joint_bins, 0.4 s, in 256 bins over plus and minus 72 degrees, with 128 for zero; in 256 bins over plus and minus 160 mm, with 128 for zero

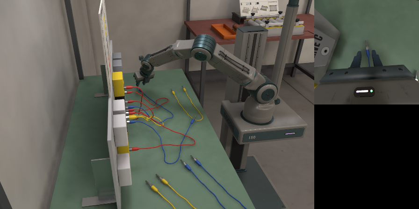R joints 88 49 -43 85 15 29 35, -305 -576 62, -53 -21 -82, -36 93 0, 32. Torso joints 415. Base. Camera 1191 -649 821, -85 10 -52, 13 99 -2

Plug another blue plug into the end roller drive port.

136 133 136 127 130 119 121 73 128 128 128 128
